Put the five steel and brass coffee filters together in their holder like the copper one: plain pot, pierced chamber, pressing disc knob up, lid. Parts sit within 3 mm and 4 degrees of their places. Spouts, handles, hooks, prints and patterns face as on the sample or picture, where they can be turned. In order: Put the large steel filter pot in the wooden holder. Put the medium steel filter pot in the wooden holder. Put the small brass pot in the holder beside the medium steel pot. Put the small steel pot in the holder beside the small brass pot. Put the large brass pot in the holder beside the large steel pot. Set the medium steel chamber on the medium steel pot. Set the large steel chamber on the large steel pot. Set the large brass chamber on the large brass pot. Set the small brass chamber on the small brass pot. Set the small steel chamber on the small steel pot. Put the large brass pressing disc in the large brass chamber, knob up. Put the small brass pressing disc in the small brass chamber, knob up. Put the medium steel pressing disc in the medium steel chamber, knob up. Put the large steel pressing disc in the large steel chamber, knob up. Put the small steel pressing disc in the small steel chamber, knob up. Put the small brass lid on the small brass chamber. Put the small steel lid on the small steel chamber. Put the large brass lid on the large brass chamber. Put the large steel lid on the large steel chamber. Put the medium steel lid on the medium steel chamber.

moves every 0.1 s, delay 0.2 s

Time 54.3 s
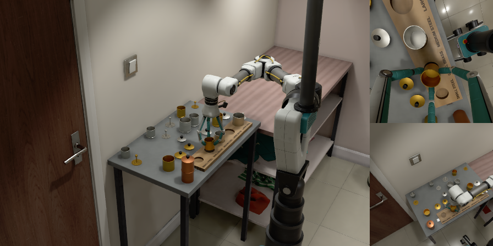C530 R532785704499600498508498400040t500473698i522514698m477514699e599717768

R500507499
R499506500
R498505500
R498504500502500501500
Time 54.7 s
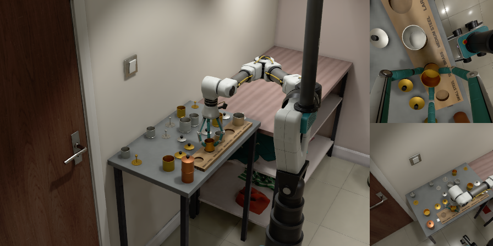C530 R533787704500600497508497400040t500473698i522514698m477514698e599719768

R501503498503500504500
R504503496505500507500
R506503495506500509500e510502503
R505502496505500508500i464479484m538476482
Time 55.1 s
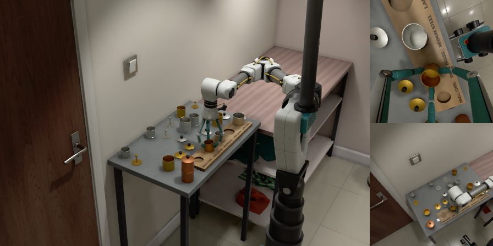C530 R532789704498600499508500400040t500473698i522514698m477514698e600720768

hold
hold
hold
hold
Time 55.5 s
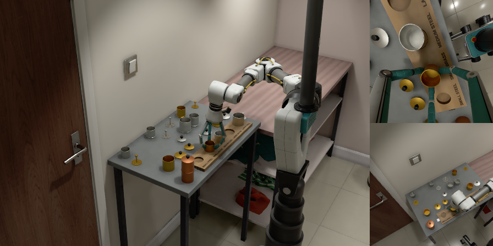C530 R533789703490599504508505400040t500473698i522514698m477514698e601720768

Rt500517496i476486491m526484490
Rt500504499i494497498m506496498
Rt500499500i501500500m499500500
Rt500499500i501501500m499501500
Rt500499500i501501500m499501500
Rt500498500i501501500m499501500
Rt500492500i508504500m493503500
Rt500486501i512506501m489506501
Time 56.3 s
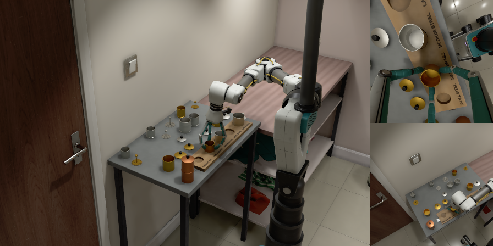C530 R533789703490599504508505400046t500470698i524515699m474516699e601720768

Rt500490501
Rt500495501
Ri502501500m498501500
hold
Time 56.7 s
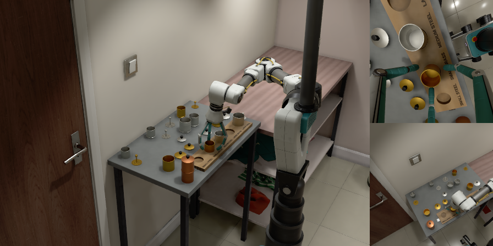C530 R533789703490599504508505400072t500457699i536521700m463521700e601720768

Ri501500500
Rt500499500i501500500
R500495498
R500483498
R496471498
R484461497501499501500
R468462495502498501500
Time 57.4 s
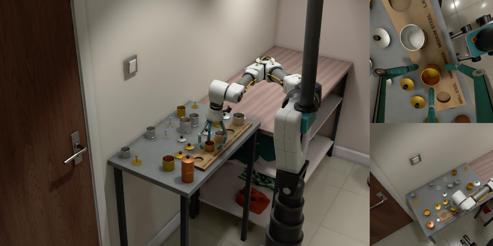C530 R533786703490599504508505400073t500457699i537521700m463522700e601718768

R449471494502496501500
R437483492502495501500
R430493491503494502500
R428498491503494502500e452496473
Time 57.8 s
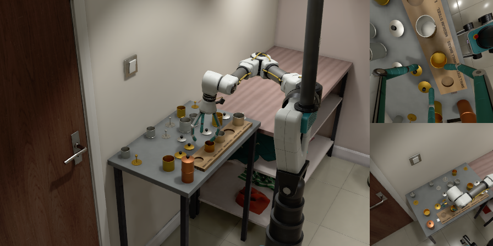C530 R519776702489599506512507401073t500457699i537521700m463522700e589713764

R428501491503495503500
R427502492503495503500
R428503492503495503500
R428503492503494503500
